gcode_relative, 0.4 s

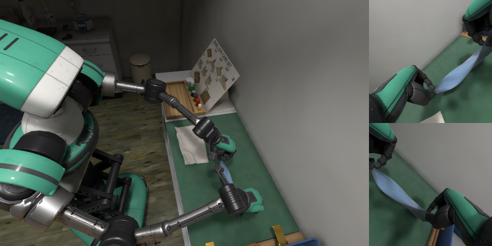R 688 -163 146, 0 -1 -100, 92 39 0, 0, tips 14 38 123, 17 52 124, 7 45 63, -10 43 56, -22 42 51. L 636 22 146, 0 -1 -100, -99 -12 0, 0, tips 15 -38 123, 17 -53 124, 7 -45 63, -10 -43 56, -22 -42 51. Base. Camera 451 -404 863, 2 65 -76, 100 3 5

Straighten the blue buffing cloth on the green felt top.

T1 G91 G1 X-42.0 Y-10.7 Z-34.3 A0.0 B0.0 C0.0 S0.1
T2 G91 G1 X-40.7 Y-10.8 Z-34.0
